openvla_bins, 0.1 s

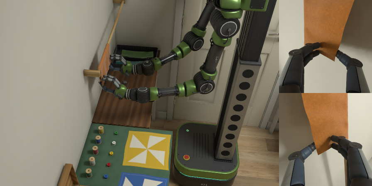R -174 -196 1991, -85 -39 -37, 53 -63 -57, 29, tips 0 -24 145, 12 22 147, -12 22 147. L -200 -68 1840, -82 -52 -22, -52 54 66, 29, tips 0 24 146, 12 -22 147, -12 -23 147. Base. Camera 1506, 0 -74 -68

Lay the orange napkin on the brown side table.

128 129 129 128 128 128 38 128 129 128 128 127 128 128 127 128 128 129 129 128 128 128 40 128 127 128 128 129 128 128 129 128 128 128 128
